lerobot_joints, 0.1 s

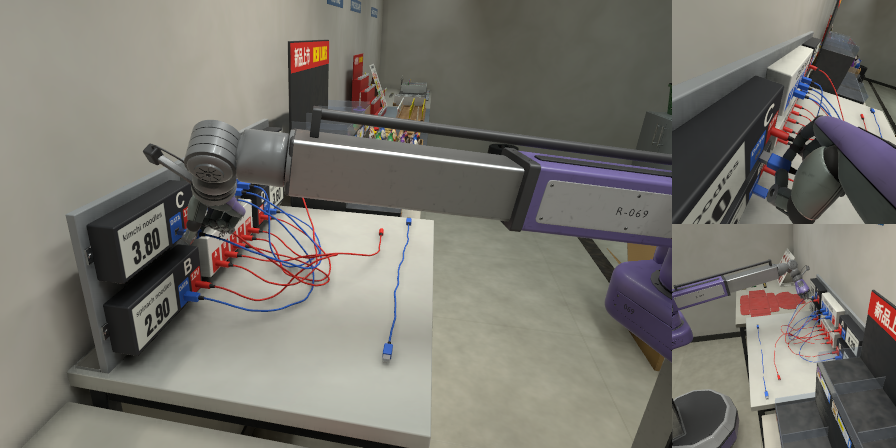R joints 10 96 286 -38 -84 112, 852 -257 1021, 40 -10 -91, -39 -92 -7, 0, tips 19 35 104, 19 60 105, 7 32 70, -8 29 64, -17 31 56. Torso joints 618. Base. Camera 763 487 1354, -19 -90 -39, -98 20 2
{"j1.pos": 9.7, "j2.pos": 96.5, "j3.pos": 285.9, "j4.pos": -38.0, "j5.pos": -83.8, "j6.pos": 111.9, "grip.pos": 0, "thumb_x.pos": 18.6, "thumb_y.pos": 34.7, "thumb_z.pos": 104.2, "index_x.pos": 18.5, "index_y.pos": 60.1, "index_z.pos": 104.6, "middle_x.pos": 6.7, "middle_y.pos": 32.5, "middle_z.pos": 69.5, "ring_x.pos": -7.6, "ring_y.pos": 29.0, "ring_z.pos": 64.1, "little_x.pos": -16.7, "little_y.pos": 31.0, "little_z.pos": 56.4, "t1.pos": 618.4, "forward.pos": 0.0, "left.pos": 0.0, "turn_left.pos": 0.0}

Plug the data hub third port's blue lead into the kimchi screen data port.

{"j1.pos": 9.9, "j2.pos": 96.4, "j3.pos": 290.9, "j4.pos": -37.7, "j5.pos": -83.5, "j6.pos": 111.6, "grip.pos": 0, "thumb_x.pos": 19.0, "thumb_y.pos": 38.3, "thumb_z.pos": 102.1, "index_x.pos": 19.7, "index_y.pos": 54.6, "index_z.pos": 101.9, "middle_x.pos": 6.6, "middle_y.pos": 32.6, "middle_z.pos": 69.2, "ring_x.pos": -7.9, "ring_y.pos": 29.3, "ring_z.pos": 63.0, "little_x.pos": -16.6, "little_y.pos": 30.9, "little_z.pos": 56.4, "t1.pos": 618.4, "forward.pos": 0.1, "left.pos": 0.0, "turn_left.pos": 0.0}
